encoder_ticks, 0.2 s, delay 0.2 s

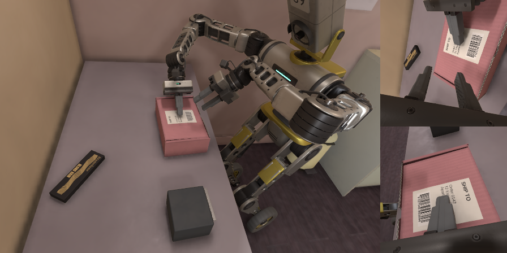R joints 89 65 -100 113 -61 41 -45, 436 -136 96, 19 73 -66, 97 -25 0, 0. L joints 108 13 -94 123 59 -81 9, 398 -61 187, 66 -26 -70, -69 17 -71, 40. Torso joints 312. Base. Camera 775 459 676, -40 -60 -69, -88 46 12
3065,2791,916,3329,1352,2509,1533,0,3272,2200,982,3445,2720,1128,2149,40,312,0,0,2048

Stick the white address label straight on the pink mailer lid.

3061,2790,909,3330,1346,2511,1536,0,3278,2256,1013,3415,2822,1151,2052,40,312,0,0,2048
